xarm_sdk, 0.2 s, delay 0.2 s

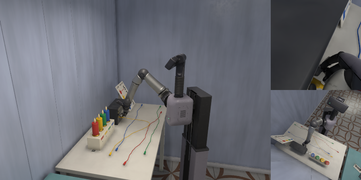R 432 -402 49, 50 10 -86, -45 -82 -36, 9, tips 11 24 91, 15 53 93, 5 38 53, -9 36 48. Base. Camera 626 1319 881, -18 -93 -31, -98 19 -1
arm.set_servo_cartesian([431.8, -401.9, 48.8, -157.5, -21.6, -37.3])
arm.set_gripper_position(94)
arm.move_thumb(11.2, 24.0, 90.6)
arm.move_index(14.6, 53.5, 92.8)
arm.move_middle(5.4, 37.6, 53.3)
arm.move_ring(-8.7, 35.7, 47.5)
base.move(0.0, 0.0, 0.0)

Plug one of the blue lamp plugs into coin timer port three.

arm.set_servo_cartesian([369.9, -441.2, 80.9, -160.6, -21.2, -43.3])
arm.set_gripper_position(154)
arm.move_thumb(13.2, 21.0, 90.6)
arm.move_index(13.6, 58.5, 91.8)
arm.move_middle(5.4, 37.0, 60.6)
arm.move_ring(-8.7, 33.8, 54.9)
